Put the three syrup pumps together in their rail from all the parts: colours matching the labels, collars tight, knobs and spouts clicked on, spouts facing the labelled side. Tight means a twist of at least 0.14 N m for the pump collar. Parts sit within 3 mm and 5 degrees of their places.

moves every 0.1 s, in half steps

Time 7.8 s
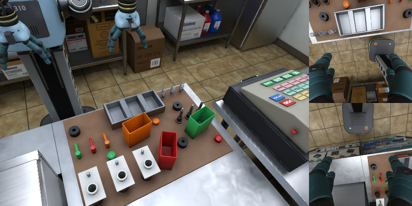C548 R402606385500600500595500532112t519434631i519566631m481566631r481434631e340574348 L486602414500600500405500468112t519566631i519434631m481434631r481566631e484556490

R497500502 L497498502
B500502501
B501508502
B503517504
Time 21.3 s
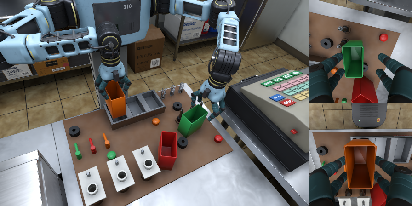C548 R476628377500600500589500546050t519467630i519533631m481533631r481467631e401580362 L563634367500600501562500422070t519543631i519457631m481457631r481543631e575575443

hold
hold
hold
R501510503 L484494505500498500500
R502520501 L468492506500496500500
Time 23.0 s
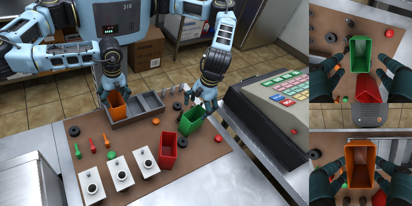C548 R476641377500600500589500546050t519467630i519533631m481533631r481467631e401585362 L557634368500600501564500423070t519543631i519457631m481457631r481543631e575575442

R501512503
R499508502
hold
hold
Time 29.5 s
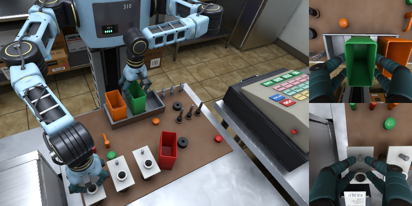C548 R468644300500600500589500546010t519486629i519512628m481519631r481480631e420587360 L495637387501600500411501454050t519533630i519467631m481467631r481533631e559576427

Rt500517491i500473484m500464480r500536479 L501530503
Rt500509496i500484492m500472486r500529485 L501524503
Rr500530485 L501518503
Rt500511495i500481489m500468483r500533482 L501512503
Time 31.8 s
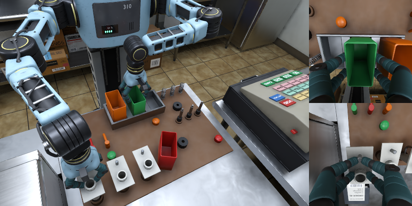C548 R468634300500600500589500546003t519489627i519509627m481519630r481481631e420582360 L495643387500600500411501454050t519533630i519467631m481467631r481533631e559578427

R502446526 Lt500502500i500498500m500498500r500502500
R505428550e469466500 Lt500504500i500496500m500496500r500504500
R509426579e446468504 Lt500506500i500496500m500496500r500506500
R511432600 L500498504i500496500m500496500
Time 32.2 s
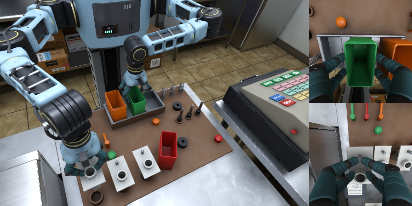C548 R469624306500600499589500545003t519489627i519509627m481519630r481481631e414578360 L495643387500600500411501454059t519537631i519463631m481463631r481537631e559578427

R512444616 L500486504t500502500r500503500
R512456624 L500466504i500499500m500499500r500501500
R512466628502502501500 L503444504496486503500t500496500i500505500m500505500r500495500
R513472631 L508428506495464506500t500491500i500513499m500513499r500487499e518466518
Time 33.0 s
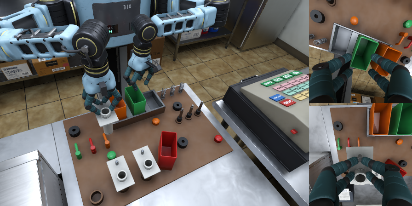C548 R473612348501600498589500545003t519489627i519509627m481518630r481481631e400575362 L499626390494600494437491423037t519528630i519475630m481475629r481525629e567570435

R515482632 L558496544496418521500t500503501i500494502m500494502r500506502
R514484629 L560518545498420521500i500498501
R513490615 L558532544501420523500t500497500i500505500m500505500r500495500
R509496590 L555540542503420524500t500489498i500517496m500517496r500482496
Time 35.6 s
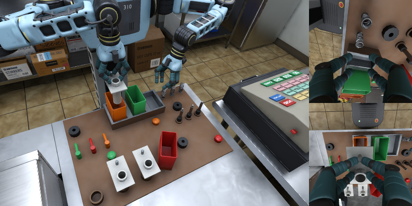C548 R477609377501600500590500545003t519489627i519509627m481518630r481481631e403572362 L526644409472592474567500426032t519524631i519476631m481476631r481524631e589584483

R492512516500502500500 L498520504
R490516520t500510495r500533482 L498532504499500502500
R491516518 L498538504
R494530512 L498540504
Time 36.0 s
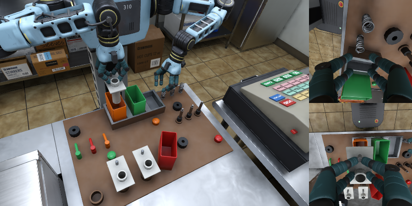C548 R475612379501600499590500544003t519489627i519509627m481519630r481481631e402573362 L526649410471592474567500426032t519524631i519476631m481476631r481524631e589586483

R496550507e498514499 L498538504t500495500i500505500m500505500r500495500
R499566502 L499530502
R499572502 L499522502t500495500i500505500m500505500r500495500
R499568502500500500500 Lt500497499i500504499m500504499r500496499
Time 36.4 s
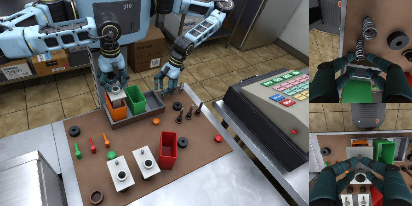C548 R475624380500600500590500544003t519489627i519509627m481519630r481481631e402576362 L526655410471592474567500426022t519519631i519481631m481481631r481519631e589588482

R496562503 Lt500489496i500517494m500517494r500483494
R498548504 Lt500496499i500506498m500506498r500494498
R496534503 Lt500490497i500514495m500513495r500487495
R499522502 Lt500486494i500520491m500513493r500486493
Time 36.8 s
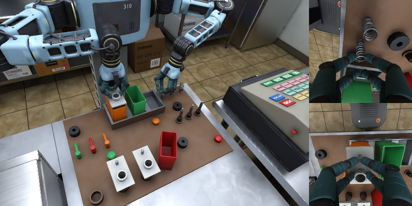C548 R475631380500600500590500544003t519489627i519509627m481519630r481481631e401581362 L526655410471592474567500426016t519516630i519484630m481491628r481509628e589588482

R497514501 Lt500488495i500517492m500510495r500490495
R499510502 L499498502t500490497i500515494m500505498r500495498
R499508502 L499494502t500493498i500513496m500502500r500498500
R499508502 L499480502t500494498i500511496m500501500r500499500
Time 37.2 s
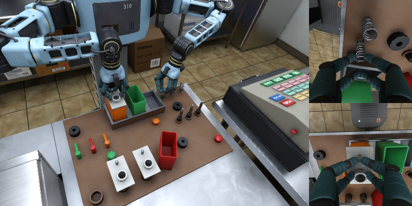C548 R475634380500600500590500544003t519489627i519509627m481519630r481481631e401582362 L526655410471592474567500426015t519516630i519484630m481493627r481507627e589588482

R499508502 L497466501t500495499i500509498m500499501r500501501
R499506502 L497458501t500496499i500507498m500497501r500503501
R497504501 L497460501t500497500i500505499m500496502r500504502
L499472502t500498500i500504499m500495502r500505502
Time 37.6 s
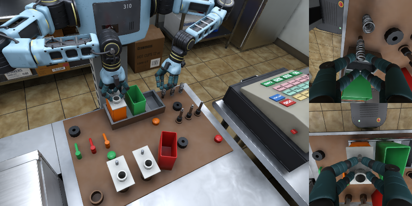C548 R475635380500600500590500544003t519489627i519509627m481519630r481481631e401582362 L526648410471592473567500426017t519516631i519484631m481490629r481510629e589586483

Lt500498500i500503499m500495502r500505502
Rm500468483r500534481 Lt500499499i500502499
Lm500497501r500503501
hold
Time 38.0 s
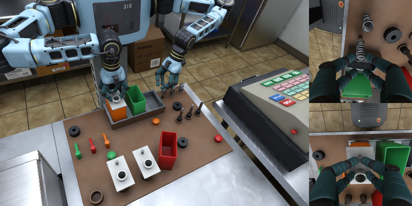C548 R475635380500600500590500544003t519489627i519509627m481518630r481481631e401582362 L526647410471592474567500426018t519517631i519483631m481486630r481514630e589586483

Lt500499500i500502499r500502500
Rt500505498i500490495m500483493r500518493 Lt500497499i500505498m500502499r500498499
R499500502t501500500i500499500m500499500r500499500 Lt500495499i500507498m500504498r500496498
Rt500498500i500502500m500502500r500498500 Lr500495498
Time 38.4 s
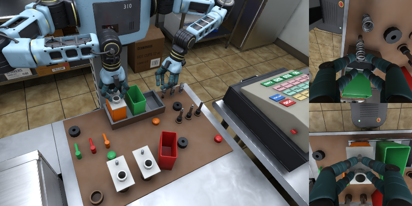C548 R475635380500600500590500544006t519488628i519510627m481520631r481479631e401582362 L526647410471592474567500426017t519516631i519484631m481488629r481512629e589586483

Rt500496500i500504500m500504500r500496500 Li500507498m500504499
Rt500489501i500514501m500510500r500491500 Li500506498m500501500r500499500
Rt500486502i500517503m500511500r500491500 Lt500498499i500505499m500499501r500502501
Rt500489502m500506500r500495500 Li500503499m500497501r500503501
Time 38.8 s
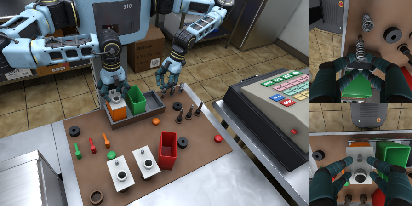C548 R475635380500600500590500544031t519476629i519523629m481529631r481471631e401582362 L526647410471592474567500426017t519516631i519483631m481489629r481511629e589586483

Rt500494502i500508502m500501500r500499500 Lt500499499m500496501r500503501
L497488501t500499500i500502499r500503501
Rt500499501i500502501 L494468499t500498500i500504499m500499501r500501501
R498488499 L482442491500504500500t500495499i500507498m500504499r500496499
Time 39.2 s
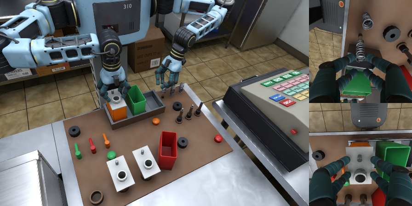C548 R475635380500600500590500544040t519472631i519528631m481529631r481471631e401582362 L525644410471592474567500426017t519517631i519483631m481486630r481513630e589585483

R498468495t500499500 L462418478501508498500i500508498
R501450476 L440410464501512498500i500506498m500503499r500497499
R507442447 L421414452501514498500t500497499i500505499m500499500r500501500e481458389
R514450417500498500500 L407426445500516500500t500498499i500503499m500497501r500503501e469454378
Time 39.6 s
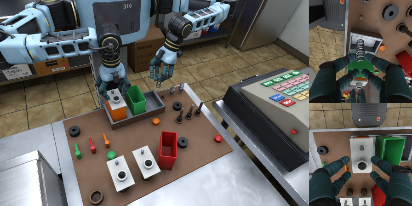C548 R476627374500600500590500544042t519471631i519529631m481529631r481471631e401580362 L515630403471593476562500421017t519516631i519483631m481489629r481511629e588580471

R520466393 L399436439500518500500
R521486378e520494497 L395446438500518500500i500502499m500497501r500503501
R523500370e527494496 L392450435500518500500t500499500
R524508368 L392454435499516502500
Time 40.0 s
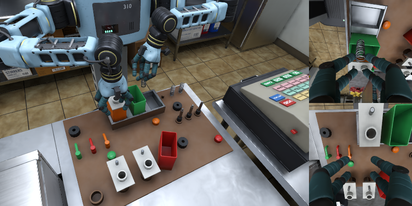C548 R480625353500600501590500545042t519471631i519529631m481529631r481471631e404578361 L497620392469593481553500415018t519517631i519483631m481486630r481513630e579573449

R524514368496498498500 L393458438499516502500
R523520370 L406468447499514502500
R523522370 L426480457497510501500
R524524371 L451490472i500502500
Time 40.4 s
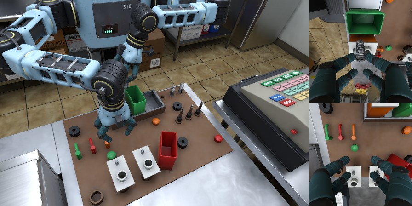C548 R484627333500600501589499545042t519471631i519529631m481529631r481471631e413580360 L483615383468593484547501412018t519517631i519483631m481486630r481514630e565569433

R525524373 L476496485497502501500r500501501
R521526389496498500500 Lm500499501
R517524414
R511520445 Lr500501500
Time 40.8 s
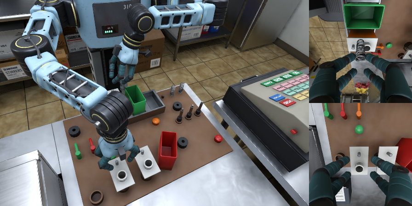C548 R488632313500600502589499546042t519471631i519529631m481529631r481471631e428581361 L480615381467593483546500411018t519517631i519483631m481485631r481515631e562569431

hold
L500498504499500502500
hold
R499500502
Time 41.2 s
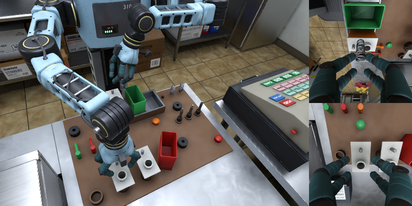C548 R488633309501600500589500546042t519471631i519529631m481529631r481471631e432582362 L480615381467593483546500411018t519517631i519483631m481485631r481515631e563569431

hold
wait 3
L501500503
R499498506
hold
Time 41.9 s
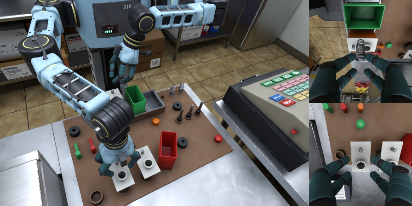C548 R488633309500600500589500546042t519471631i519529631m481529631r481471631e432582362 L480615381467593483546500411018t519517631i519483631m481485631r481516631e563569431

hold
L501498503
hold
hold
R499508506 L493500492
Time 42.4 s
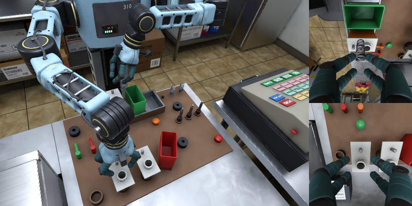C548 R488633309500600500589500546042t519471631i519529631m481529631r481471631e432582362 L480615381467593483546500411018t519517631i519483631m481485631r481516631e563569431

R499520506 L486502479
R498532508502500501500 L479504467501500498500
R496540507 L477504461
R499542506 L480502465
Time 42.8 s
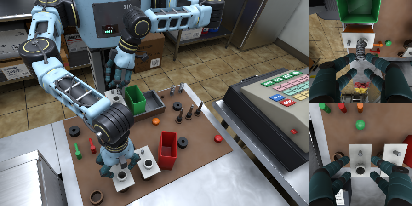C548 R488639310500600501589500546042t519471631i519529631m481529631r481471631e432584362 L477616375467593484546500411018t519517631i519483631m481485631r481516631e559570428

R499538506t500506500i500494500m500495500r500506500e504510500 L484502474
R500528504t500512500i500488500m500489500r500512500e508508502 L491502486
R500518504t500512500i500488500m500489500r500512500 L496506498
R500510504t500503499i500494498m500495499r500505499 L499506502
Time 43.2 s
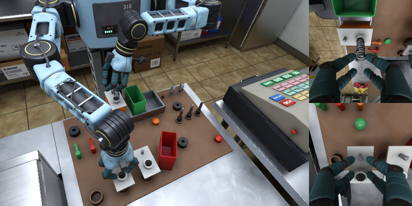C548 R488644310500600501589500546020t519482631i519518631m481521631r481479631e432586362 L475617373467593483546500411018t519517631i519483631m481485631r481516631e555570426

Rt500509496i500483493m500483494r500517493 L501508503
Rt500517492i500472485m500470486r500531485 L501508503
Rt500523488i500467479m500462478r500538477 L501508503
Rt500515493i500477486m500466481r500535480 L501506503
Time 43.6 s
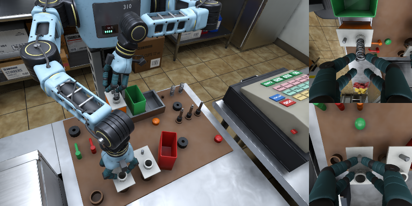C548 R488645310500600500589500546003t519489627i519508627m481518630r481481630e431586362 L475618373467593483546500411018t519517631i519483631m481485631r481516631e556571426

Rt500514493i500476485m500465480r500537479 L501506503
Rt500512495i500479488m500469483r500533482
Rt500510496i500482490m500471485r500531484
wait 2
R499498502
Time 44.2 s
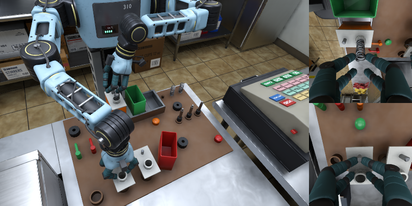C548 R488645310500600500589500546004t519489628i519508627m481518630r481481630e431586362 L475619373467593483546500411018t519517631i519483631m481485631r481516631e556571426

R499494502i500483491m500472486r500530485
R498484504
R500472504
R500460504
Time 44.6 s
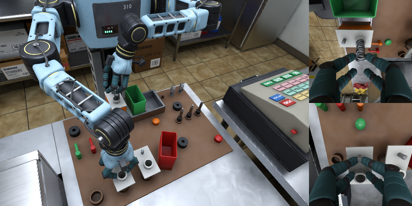C548 R488642310500600501589500546004t519489628i519508627m481518630r481481630e431586362 L475619372467593483546500411018t519517631i519483631m481485631r481516631e556571426

R500454504t500509496m500473487r500529486
R498454504t500511495i500480489m500470484r500532483
R498462504t500513493i500477486m500467481r500535480
R498476504i500478486
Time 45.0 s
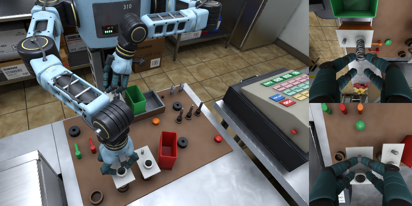C548 R488635310500600501589500546003t519489627i519508627m481518630r481481630e431583362 L475619373467593483546500411018t519517631i519483631m481485631r481516631e556571426

R500486504
Rm500466481
Rt500514493i500477485m500466480r500536479
hold
hold
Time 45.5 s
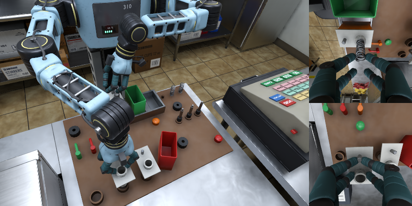C548 R488634310500600501589500546003t518489627i519508627m481518630r481481630e431582362 L475619373467593483546500411018t519517631i519483631m481485631r481516631e556571426

L501512503
L501524503
L501534503
L501536503
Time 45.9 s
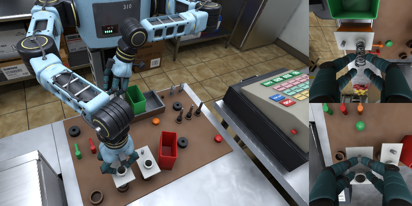C548 R488634310500600501589500546003t518489627i519508627m481518630r481481630e431582362 L475623372467593483546500411018t519517631i519483631m481485631r481516631e556573426

L499536502
L500532504t500499500i500501500
L500520504t500499500
L501508503t500501500i500499500m500499500r500501500
